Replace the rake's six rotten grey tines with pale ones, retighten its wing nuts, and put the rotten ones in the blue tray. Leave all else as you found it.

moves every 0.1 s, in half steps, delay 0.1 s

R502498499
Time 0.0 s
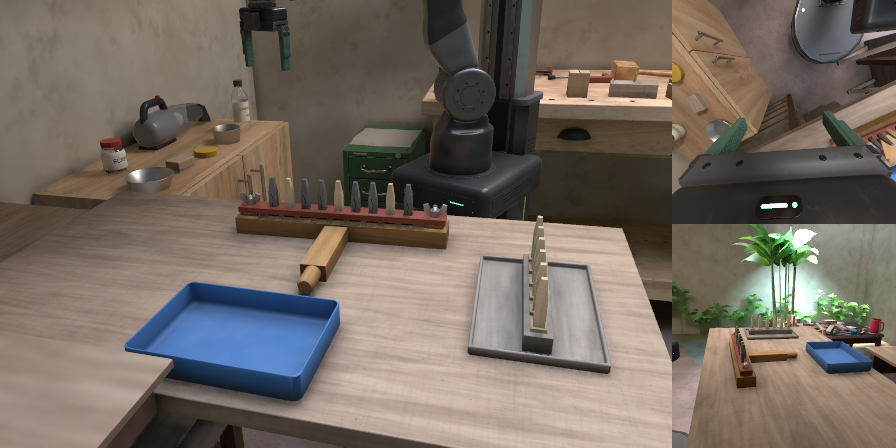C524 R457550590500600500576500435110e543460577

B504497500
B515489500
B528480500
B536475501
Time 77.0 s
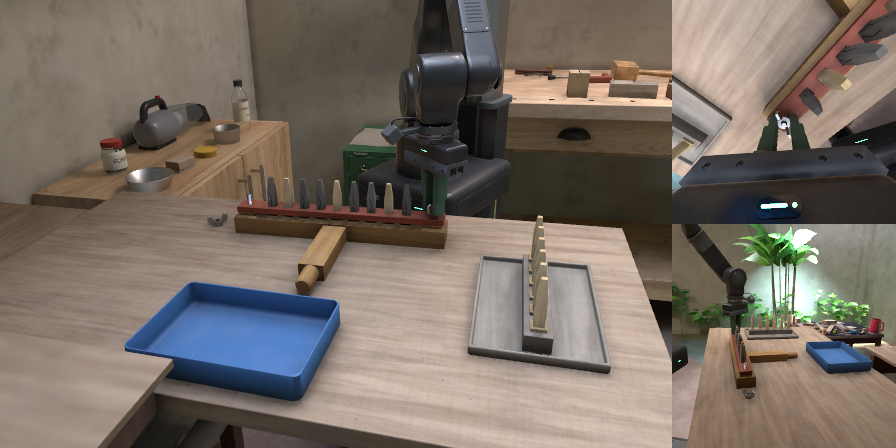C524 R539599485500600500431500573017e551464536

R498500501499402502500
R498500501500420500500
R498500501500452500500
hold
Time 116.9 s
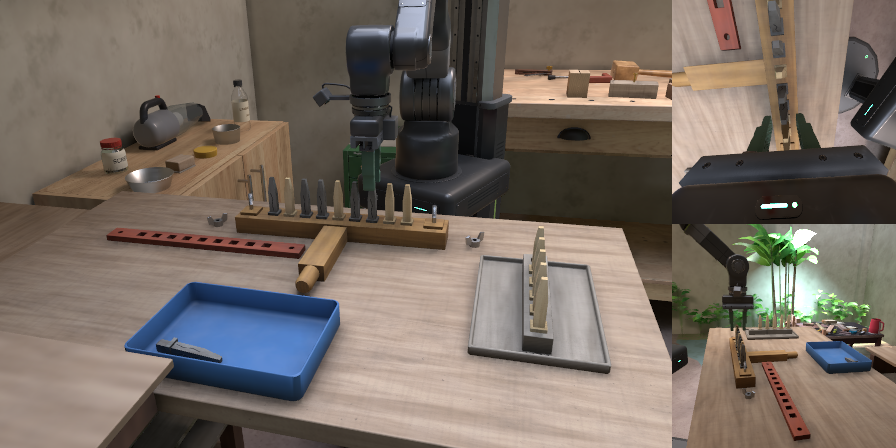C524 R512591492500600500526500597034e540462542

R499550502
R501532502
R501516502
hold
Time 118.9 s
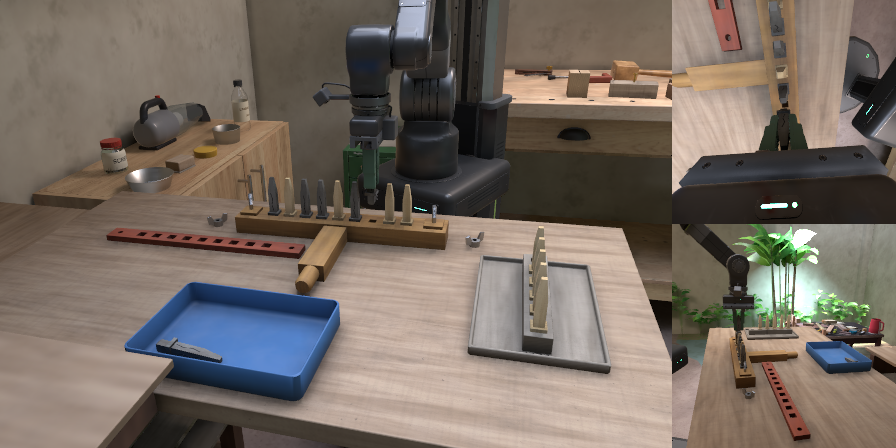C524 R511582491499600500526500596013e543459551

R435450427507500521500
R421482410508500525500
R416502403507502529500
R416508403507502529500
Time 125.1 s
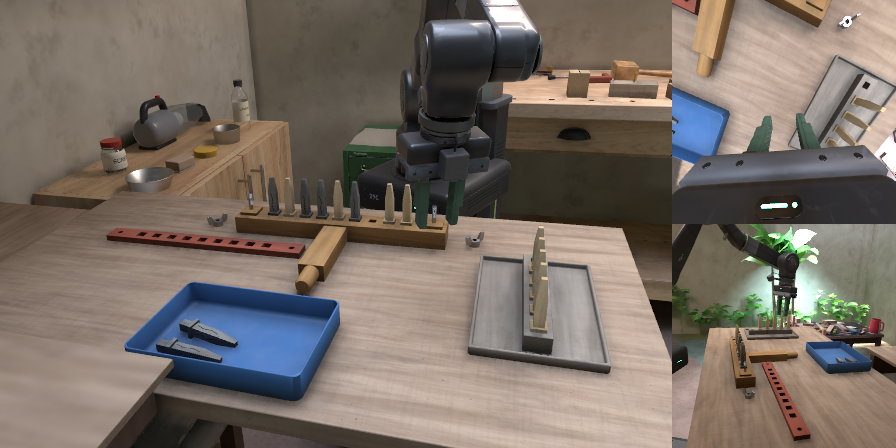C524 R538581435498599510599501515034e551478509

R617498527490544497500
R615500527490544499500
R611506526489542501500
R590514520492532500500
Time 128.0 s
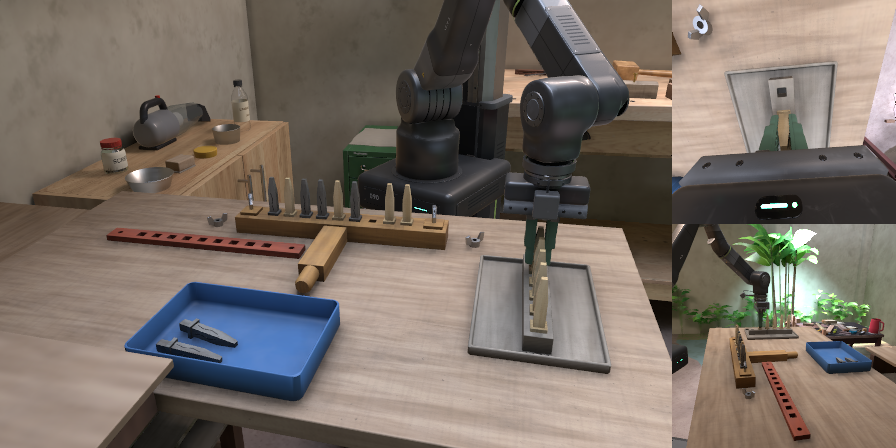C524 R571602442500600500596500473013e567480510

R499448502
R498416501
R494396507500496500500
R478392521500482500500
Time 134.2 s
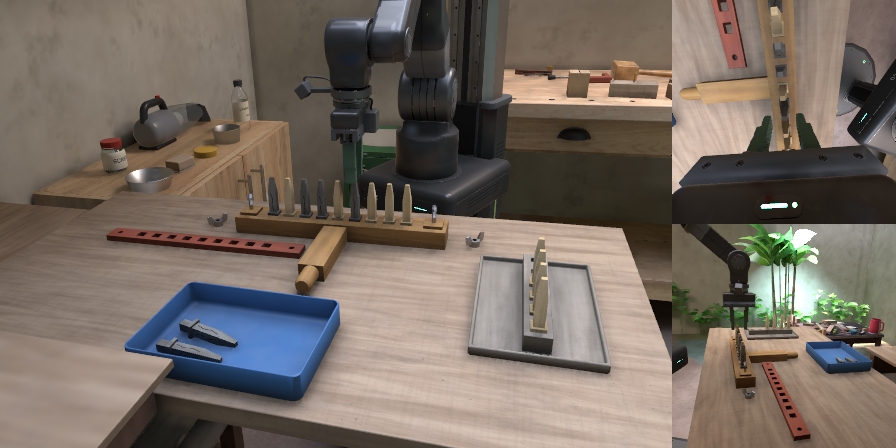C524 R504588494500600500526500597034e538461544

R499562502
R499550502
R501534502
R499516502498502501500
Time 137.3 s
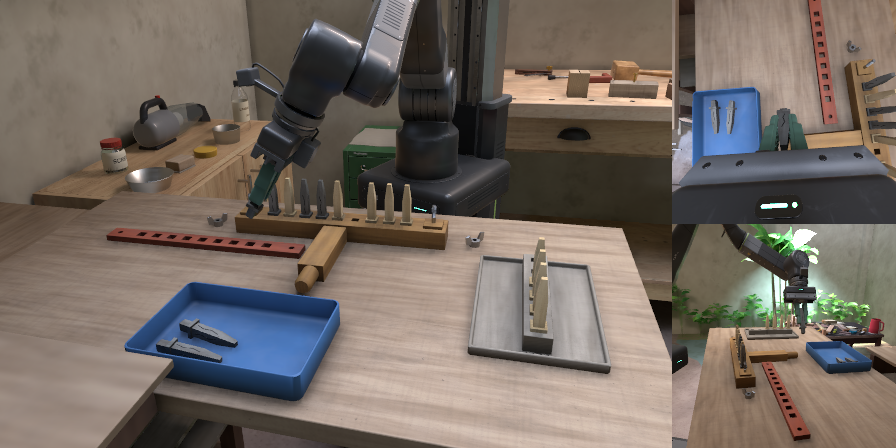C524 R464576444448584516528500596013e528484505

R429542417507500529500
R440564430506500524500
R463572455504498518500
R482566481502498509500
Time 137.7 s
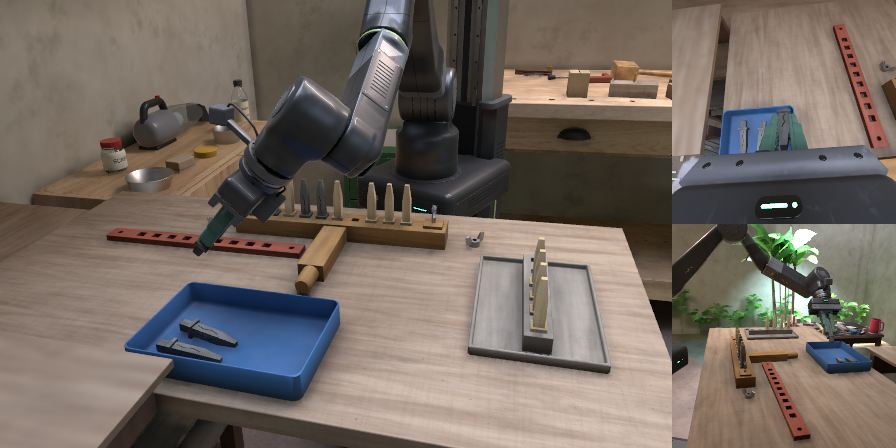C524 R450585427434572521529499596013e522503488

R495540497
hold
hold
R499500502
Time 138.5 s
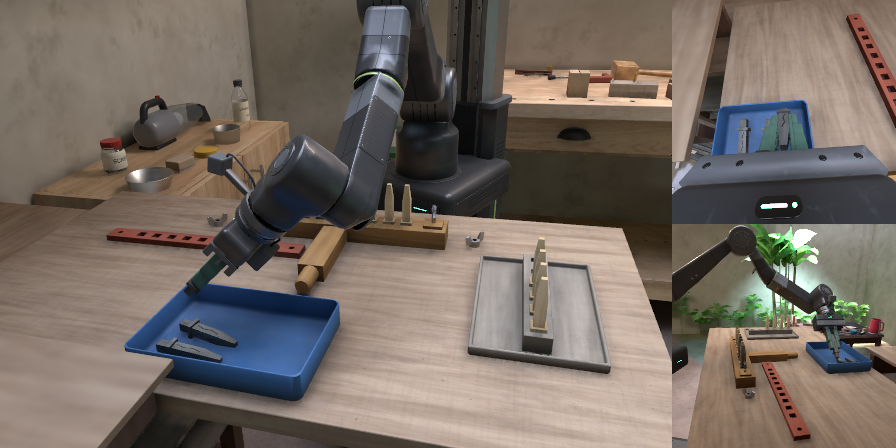C524 R449599425432571520529500596013e521510484

R501544504
R501522504
hold
hold
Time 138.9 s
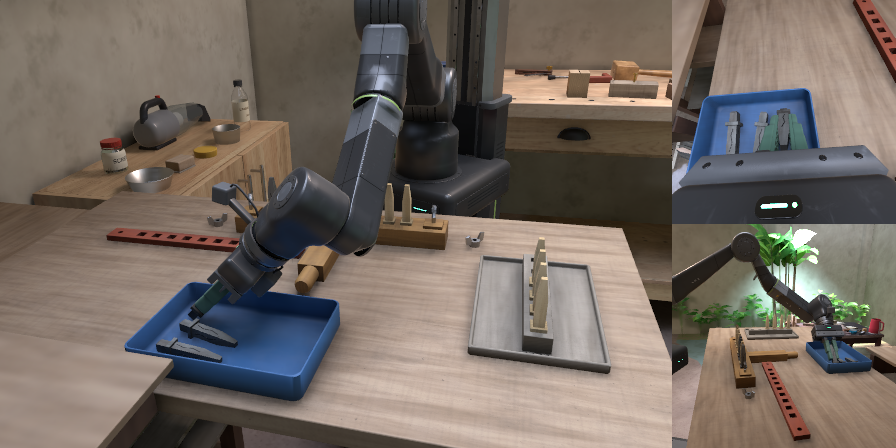C524 R449605426432571520528500596013e520513482

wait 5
R501496502500500500513
hold
hold
hold
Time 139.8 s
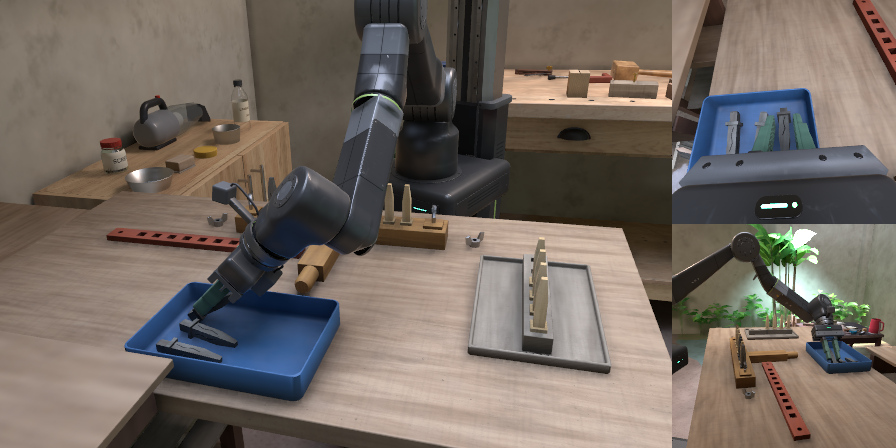C524 R449605426432571520528500596026e520513483

hold
hold
R501468502495500486508
R508434502491502473500
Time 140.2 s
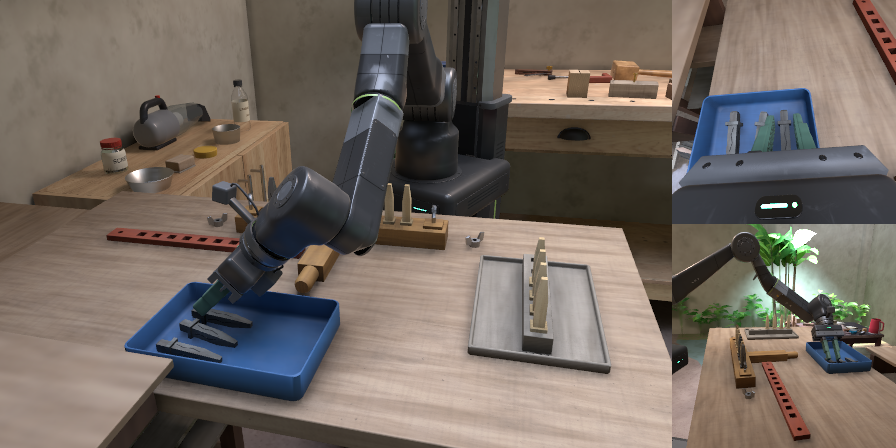C524 R449603425435573520528499596034e520511484

R524404504486506461500
R545400504483514454500
R577414506484526458500
R606440508486536467500
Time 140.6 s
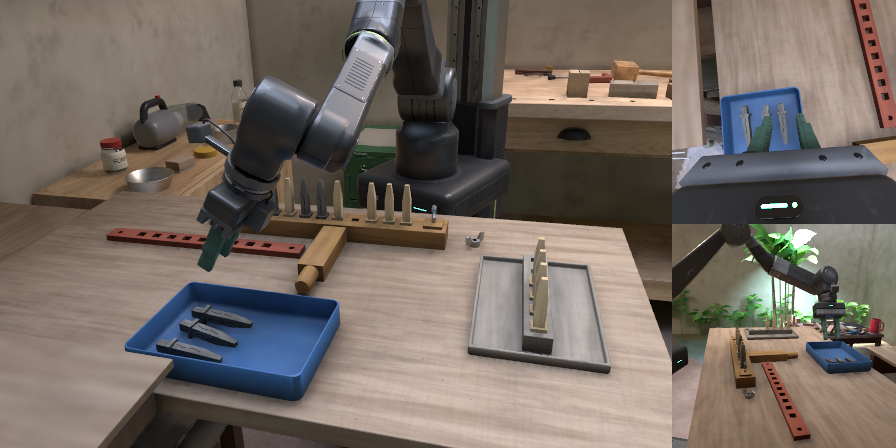C524 R458584426461591515539501592034e522497493

R624470511490544477500
R627490512492548483500
R629500512493550488500
R629500514492550490500
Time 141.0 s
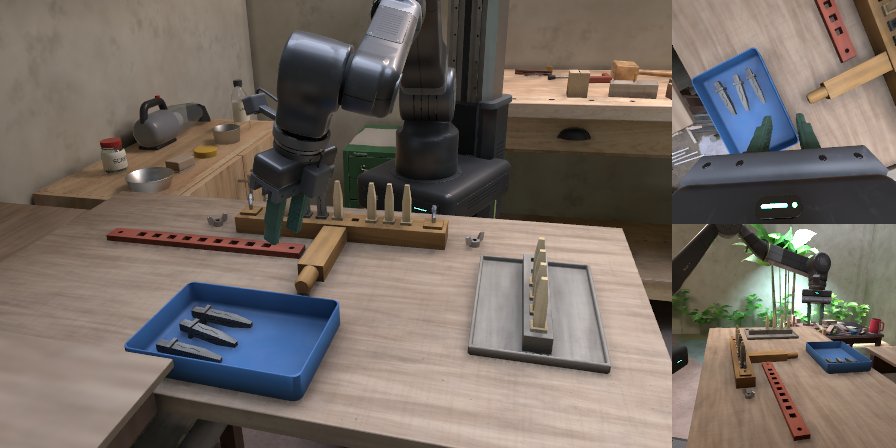C524 R485580428479596518567500574034e531491497

R629500514492550492500
R629500512489550493500
R629502512489550493500
R627500512489548493500
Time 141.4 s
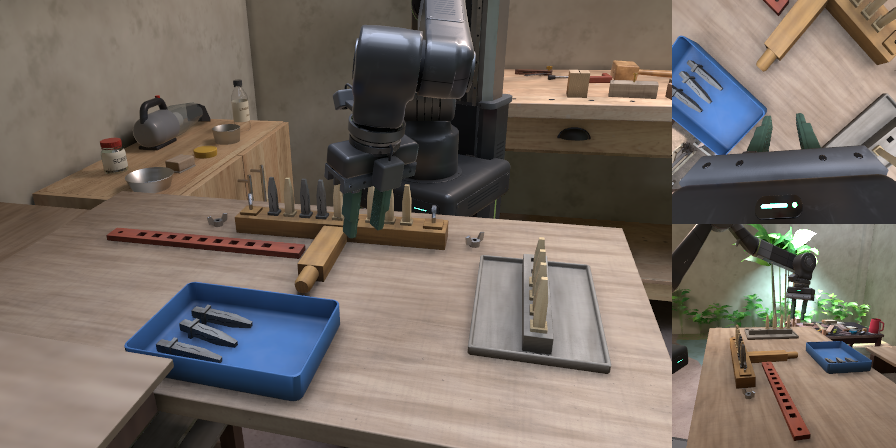C524 R513580430491598516589501545034e541484501

R626500509489548495500
R626500509489550495500
R626500509489550495500
R626500509488548497500
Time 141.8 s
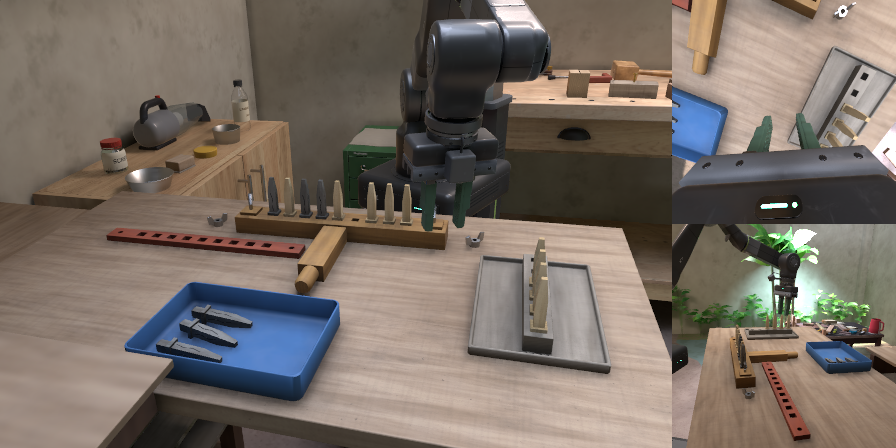C524 R540581431498599510599500510034e552480507

R624500511488548499500
R618504509487546501500
R594514507489536501500
R565522505494526500500
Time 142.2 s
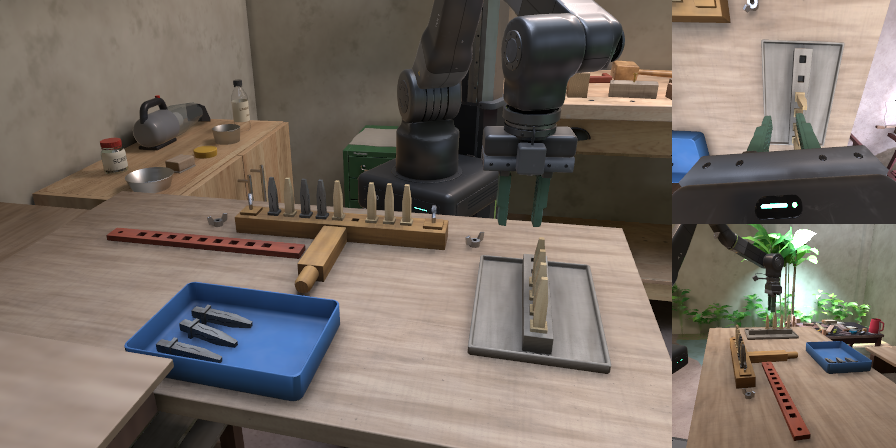C524 R565582432499600502598501478034e562477512

R532516504496514499500
R510504503
hold
hold
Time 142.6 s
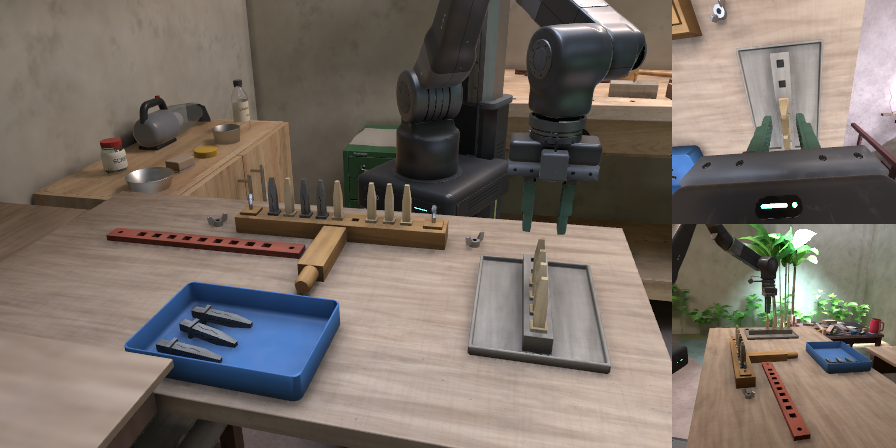C524 R569584433500600500596500472034e564478512

R499524502
R499550502
R499566502
R498566501
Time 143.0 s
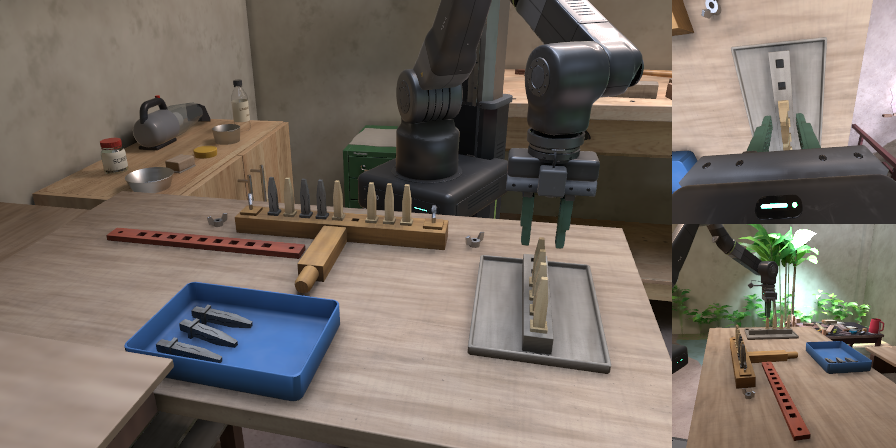C524 R569593433500600500596500472034e565481508

R498552501
R499534504
R499516504
hold
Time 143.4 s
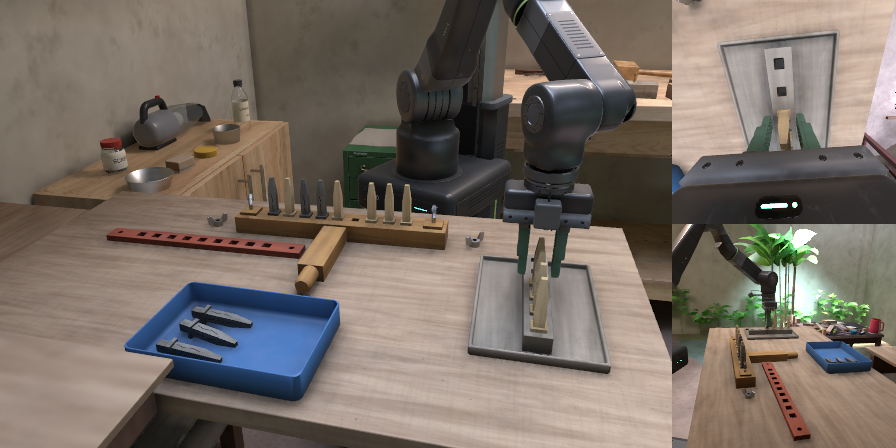C524 R569602433500600500596500472034e566484504

hold
hold
R501498502500500500466
hold
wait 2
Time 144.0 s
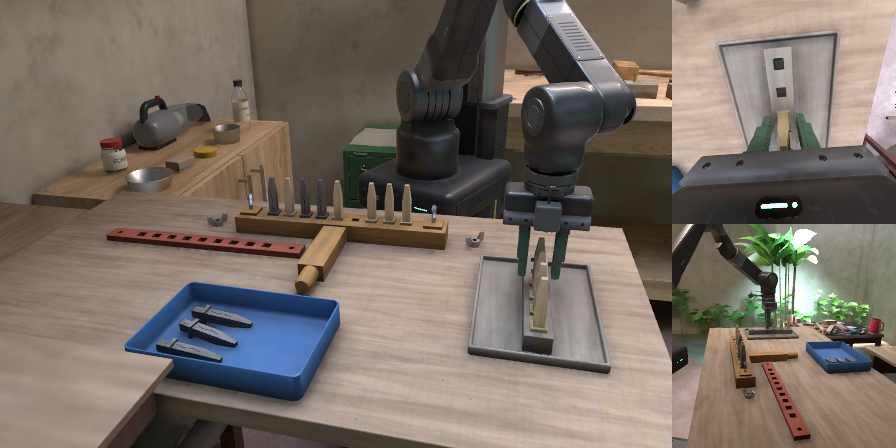C524 R569602433500600500596500472034e566484504

hold
hold
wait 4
R499476502
R499448502
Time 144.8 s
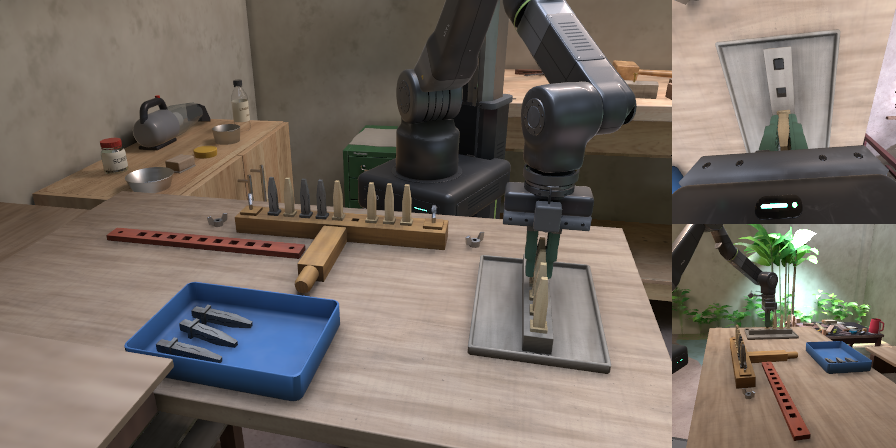C524 R569602433500600500596500472013e566483505

R497416503
R494398507500496500500
R480394521500486500500
R462404540500474500500
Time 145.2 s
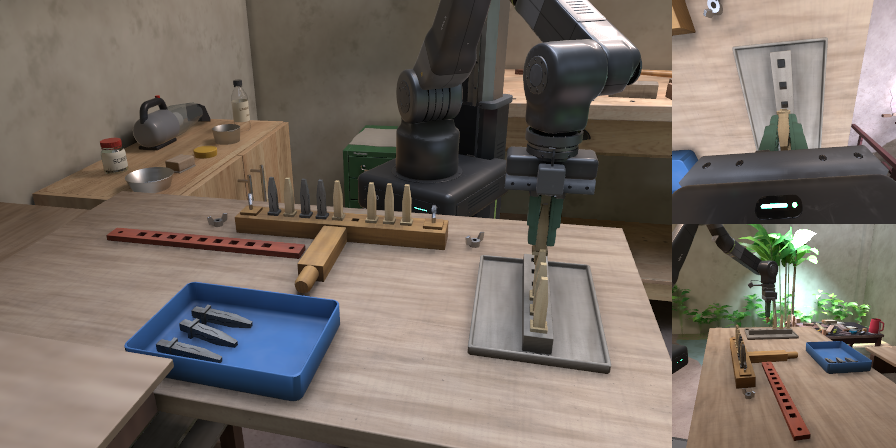C524 R568583433500600500597500475013e563475515

R438432560500458500500
R422462574502446501500
R416486581502442501500
R414496582500440500500
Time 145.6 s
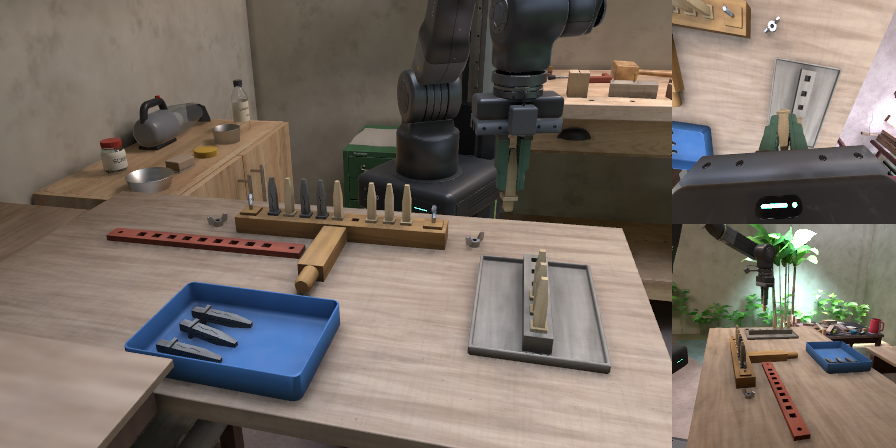C524 R554571447500600500600500508013e555467530

R413498584499438502500
R413498584501438502500
R413500584501440502500
R413500584500440500500
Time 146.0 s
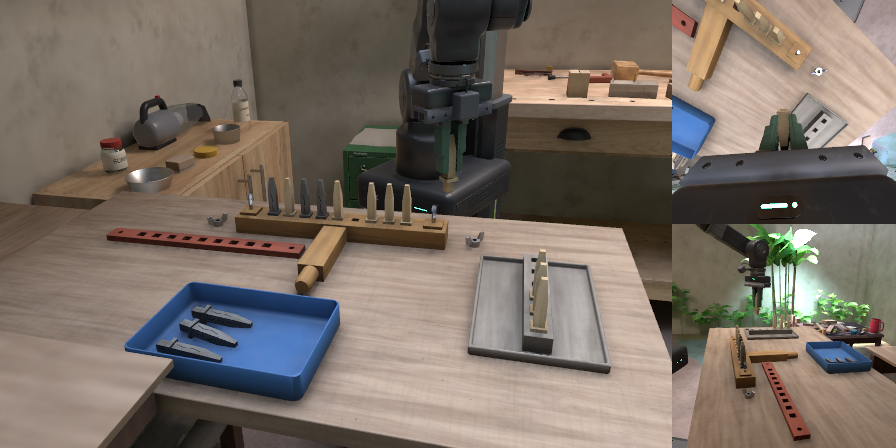C524 R535571464500600500586500551013e548461543

R413498584500438500500
R413500584501438502500
R413502584501440502500
R417508579501442502500
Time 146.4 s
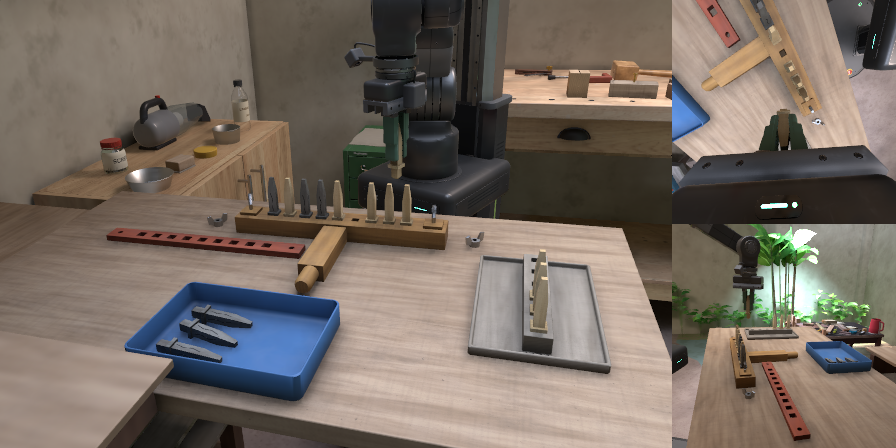C524 R517571482500600500554500584013e544459554

R434518561499454502500
R456524542499468502500
R478518521502484501500
hold
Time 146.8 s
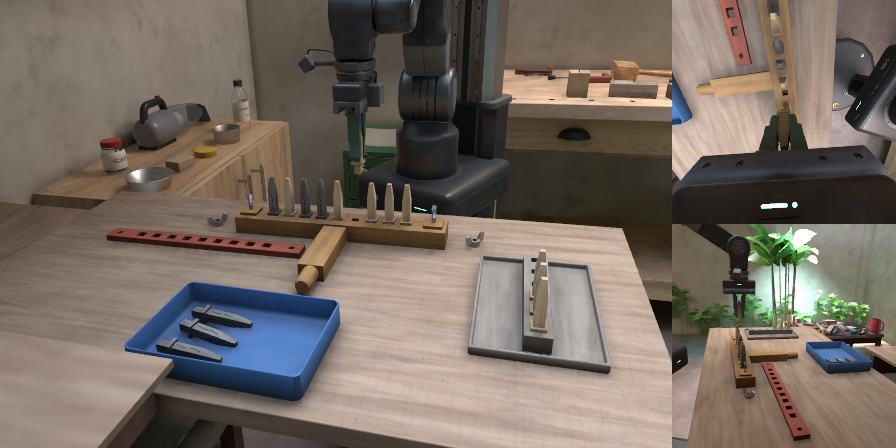C524 R505575494500600500527500596013e542459556

R498500499
hold
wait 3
R500502500
hold
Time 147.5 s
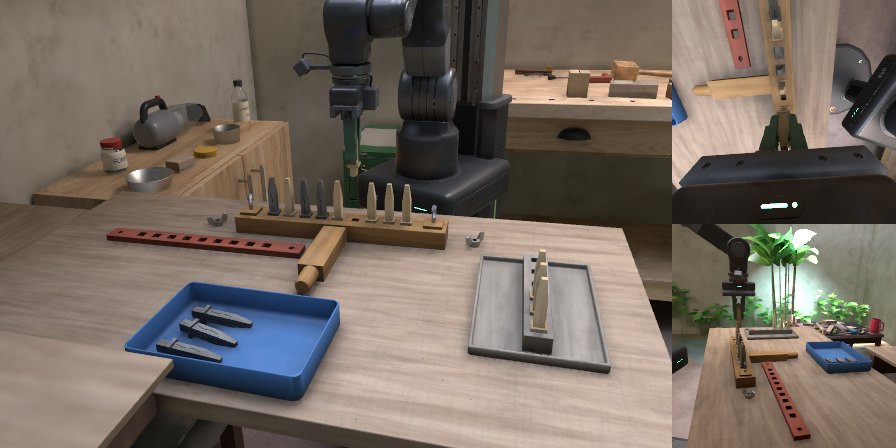C524 R504575494500600500526500596013e542459555

hold
hold
R502532501
R500568500
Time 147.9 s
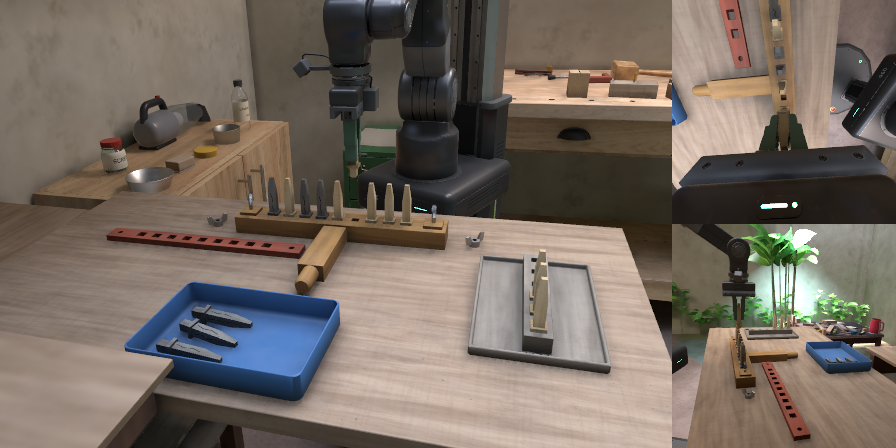C524 R504576494500600500527500596013e541459553

R500588500
R499586502
R499564502
R500542500
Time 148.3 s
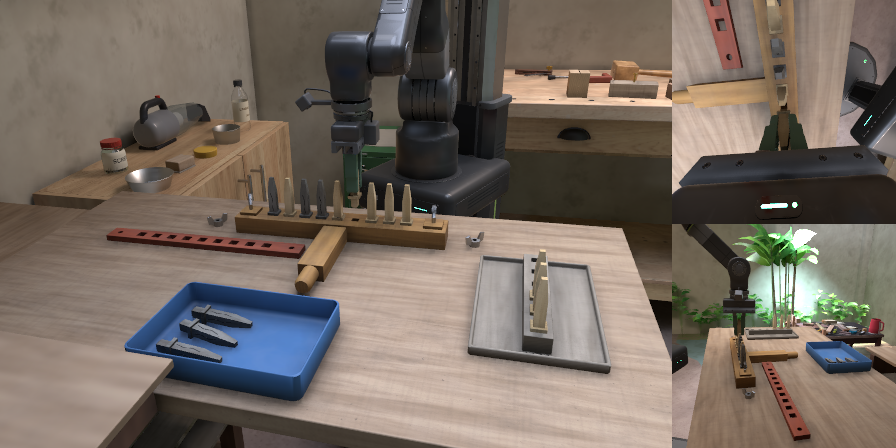C524 R504594494500600501527499596013e536463539

R501532502
R501528502
R500516500
hold
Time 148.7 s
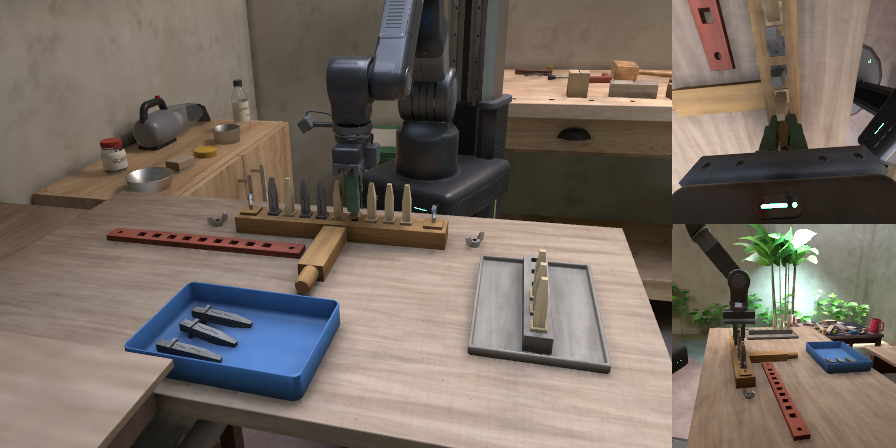C524 R504601494500600501527499596013e535465534

R499500502
hold
R499500502500500500521
hold
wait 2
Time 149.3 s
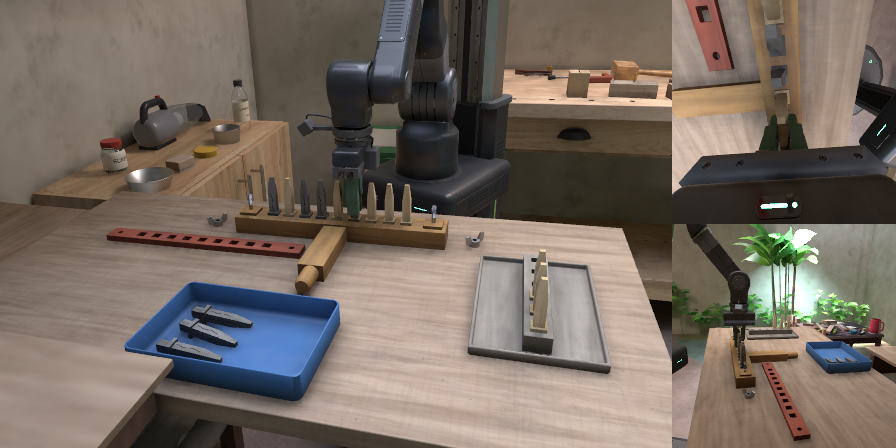C524 R504601494500600500526500596013e535465534

hold
hold
hold
hold
R499466502
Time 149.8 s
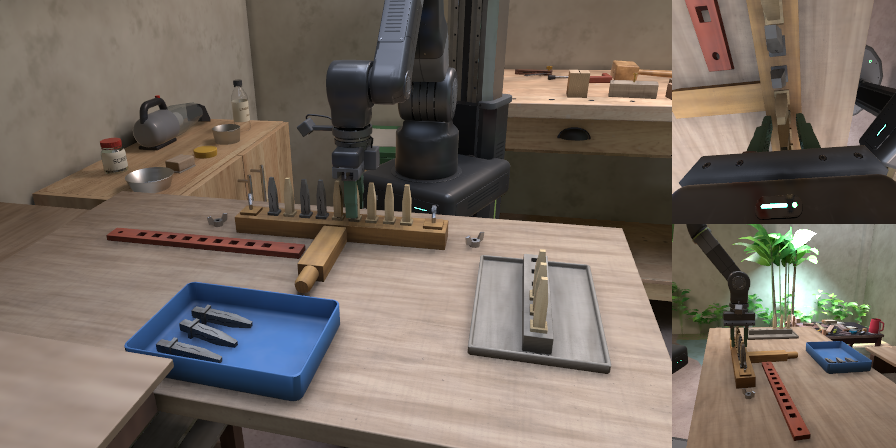C524 R504601494500600500526500596034e535465534

R495434503
R468422512
R439432519
R428456520500500500500
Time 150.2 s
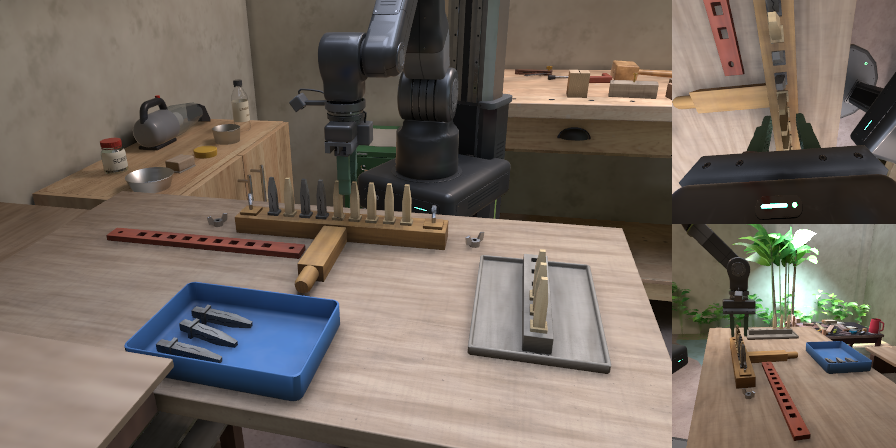C524 R497587496500600500526500596034e536461546

R437480518
R464496511
hold
hold
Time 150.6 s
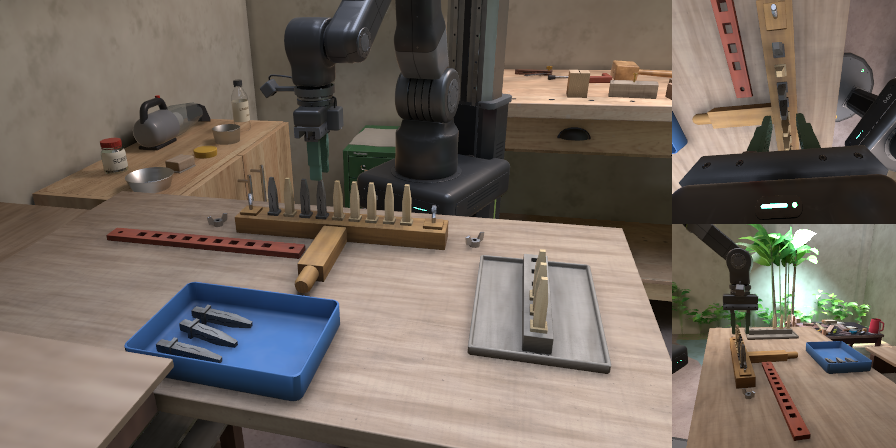C524 R489585498500600500526500596034e533461547

hold
R499522502
R499546502
R500562500
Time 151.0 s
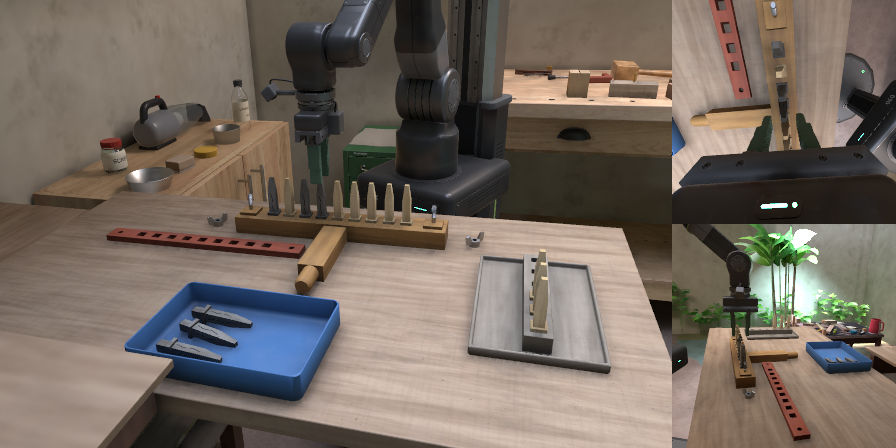C524 R489589498500600500526500596034e532463543

R500562500
R502550501
R501532502
R501516502
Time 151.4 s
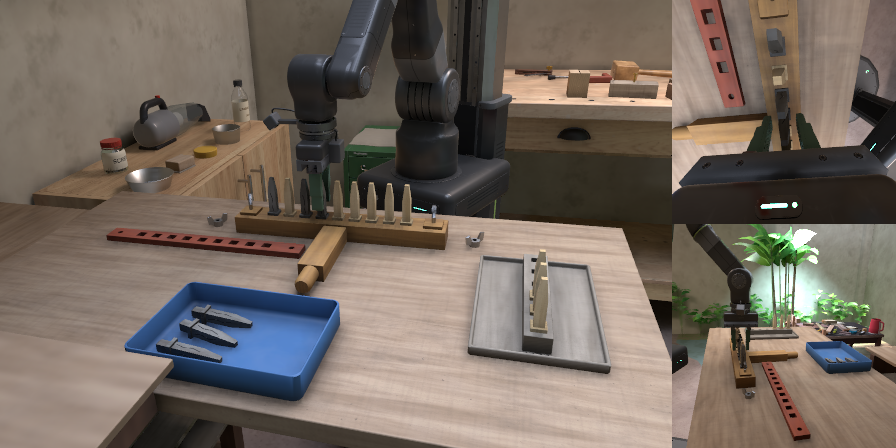C524 R489600498500600500526500596034e527466535

hold
hold
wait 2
R500498500500500500466
hold
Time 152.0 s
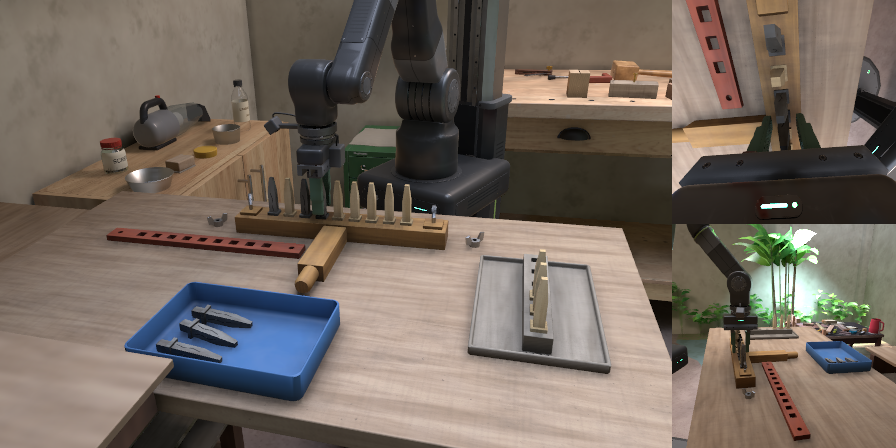C524 R489601498500600500526500596034e527466535

hold
R501500502
hold
hold
hold
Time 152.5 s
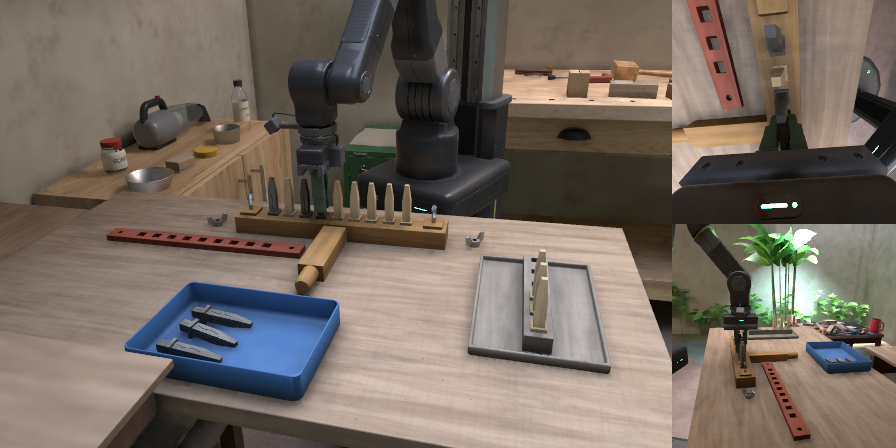C524 R489601498500600500526500596013e527466535

hold
R500474500
R500444500
R500412500
R500394492499500502500
R493396463502500509500
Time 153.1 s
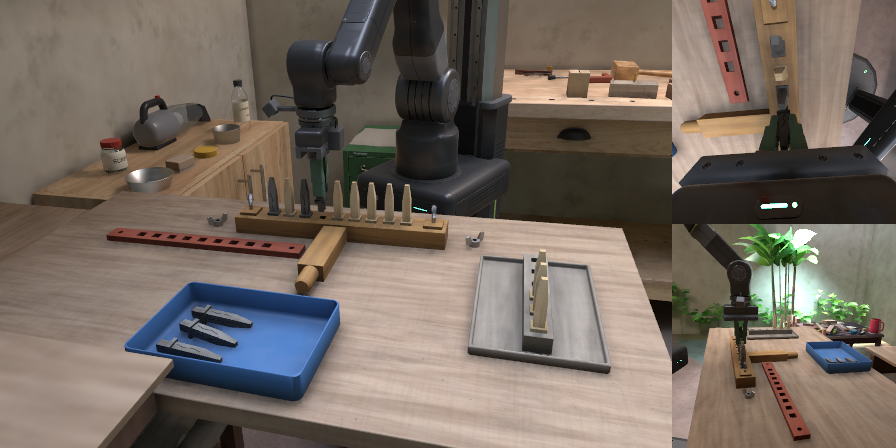C524 R488587498500600500526500596013e534461547

R486416430504500516500
R479452401507500521500
R475486384508502525500
R474504375507502527500
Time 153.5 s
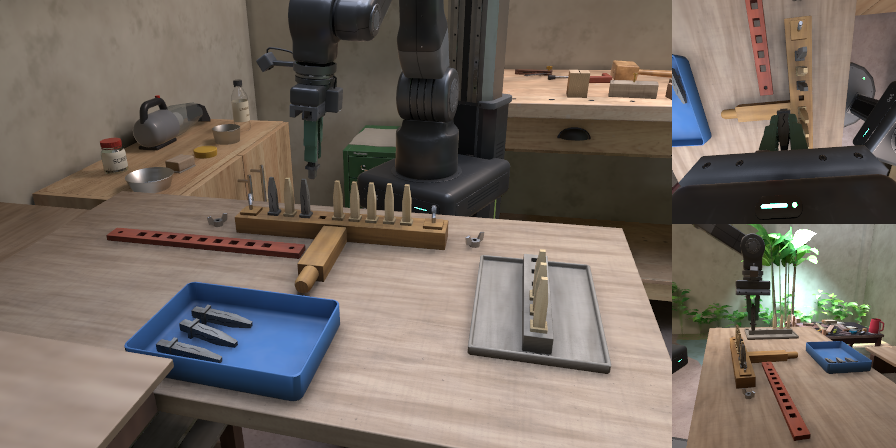C524 R485572481487599504527500596013e535463539

R474508375507500529500
R475508377507500529500
R475508377505500526500
R475508379505500526500
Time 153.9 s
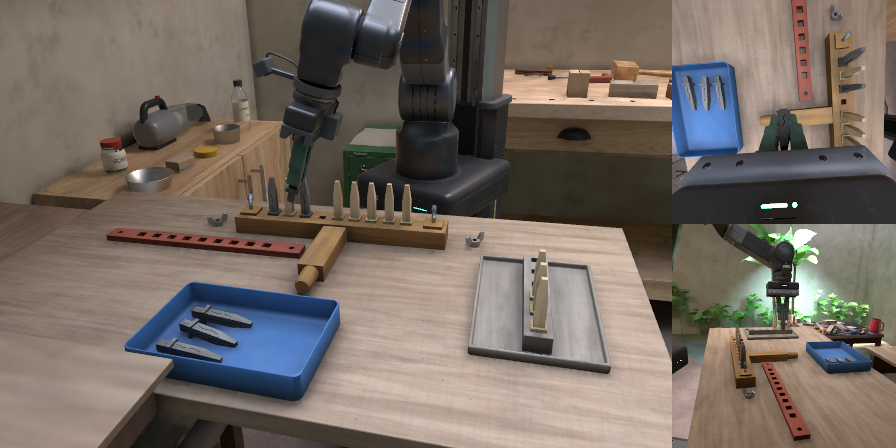C524 R480574454468594510528499596013e533474517

R475508379507500529500
R475508379507500529500
R475506379507500527500
R475508379505500526500
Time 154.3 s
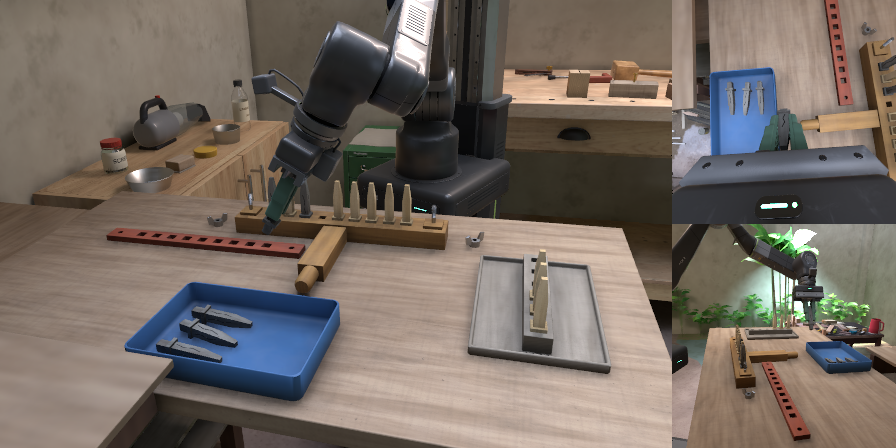C524 R474575428450585515528499596013e533492495

R476516382505500526500
R477540394506500524500
R480564412506500522500
R486572444502498515500
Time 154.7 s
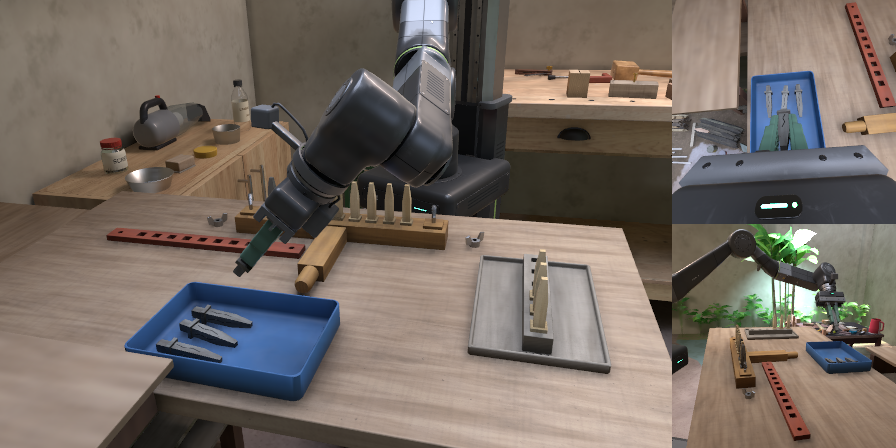C524 R469581403436574520529499596013e533522475

R494566476500498508500
R497536495
R498514501
R499500502
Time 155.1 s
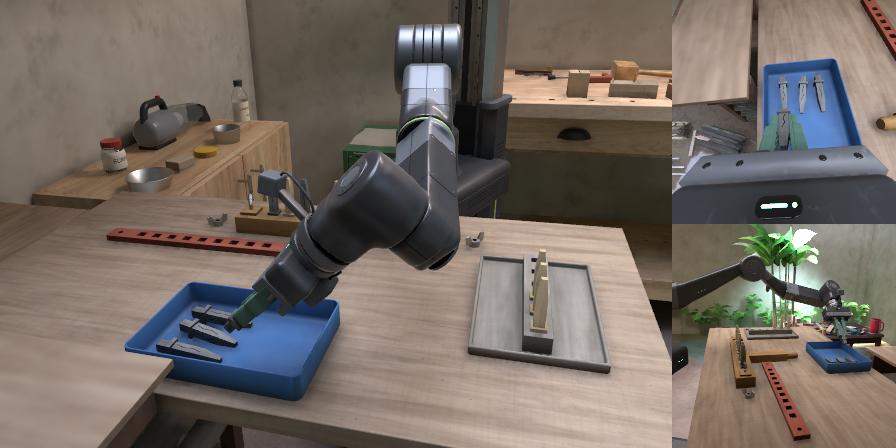C524 R468593398432570520529500596013e532531472

hold
R501504502
R499530504
R499556504
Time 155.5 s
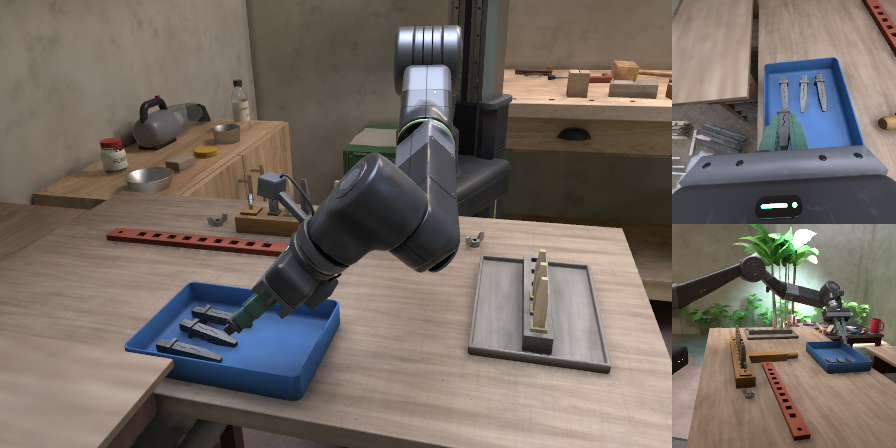C524 R468594398432571520529500596013e532532471

R499558504
R499542504
R499522504
hold
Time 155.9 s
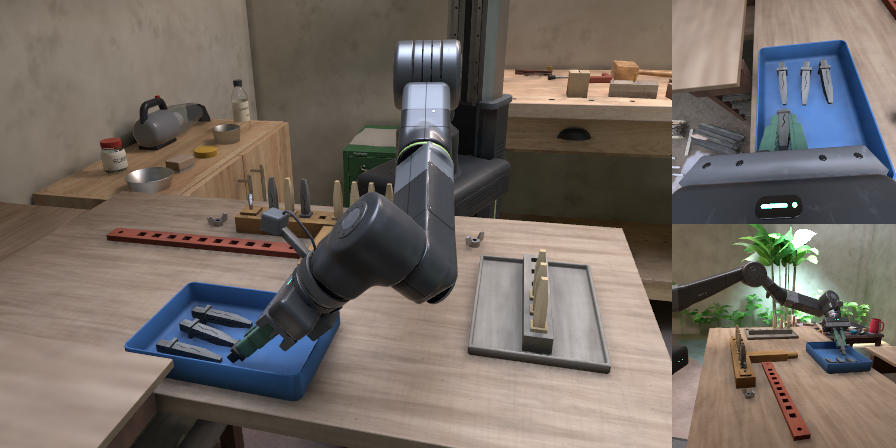C524 R468605398432570520529500596013e532537470

hold
hold
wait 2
R501496504
hold
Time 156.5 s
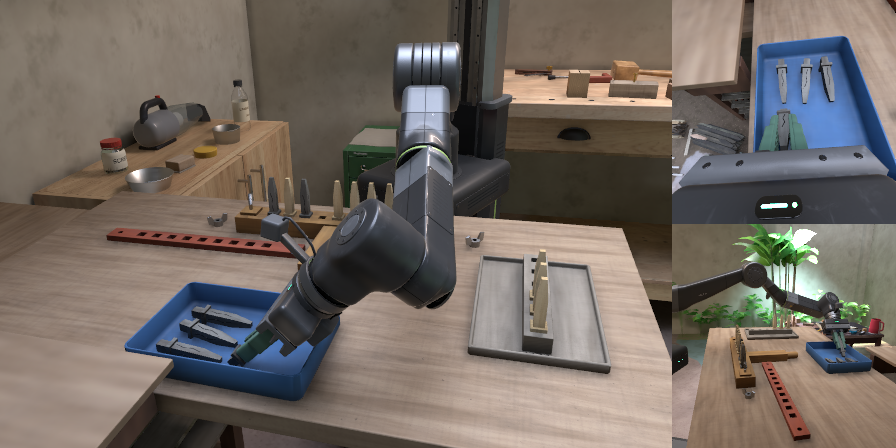C524 R468605398432571520529500596013e532536470

hold
hold
R499498504500500500513
hold
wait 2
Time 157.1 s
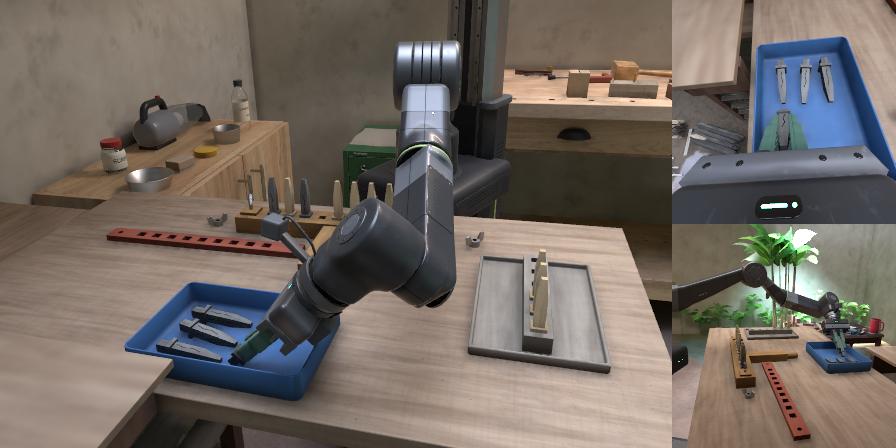C524 R468605398432570520529500596026e532536470

hold
hold
R504468501495500486508
R508436502491502473500
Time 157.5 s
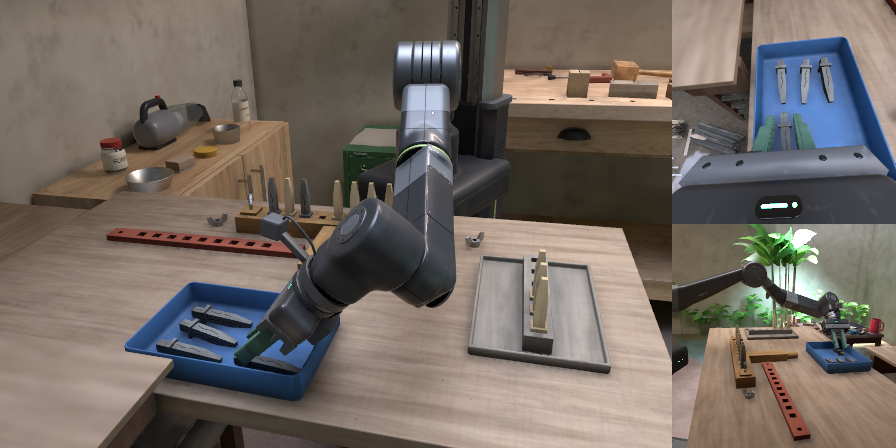C524 R468605398433571520529500596034e532534471

R519406507488506461500
R539404510485514455500
R570414519484526458500
R596438528485540465500
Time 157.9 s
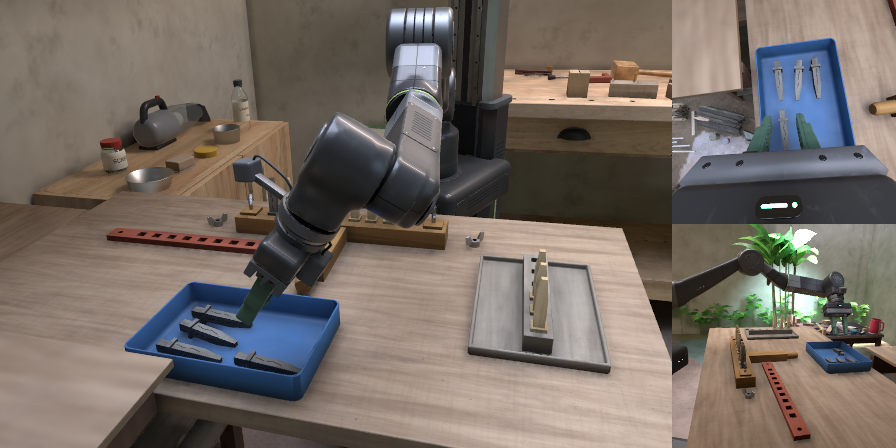C524 R474586399457589516536501593034e530520476

R613466533486550475500
R619486536490554483500
R620498539491556487500
R621500537490556489500
